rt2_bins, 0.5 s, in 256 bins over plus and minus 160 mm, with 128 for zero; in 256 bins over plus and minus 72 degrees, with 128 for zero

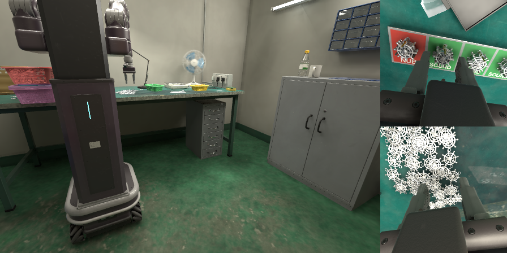R 457 -291 836, -1 0 -100, -24 -97 0, 50. L 508 33 802, -1 0 -100, -1 -100 0, 43. Base. Camera -1108 -65 963, 84 -43 -32, -45 -89 2

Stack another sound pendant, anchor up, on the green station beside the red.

0 128 128 128 128 128 128 120 128 128 145 128 128 128 138 128 128 128
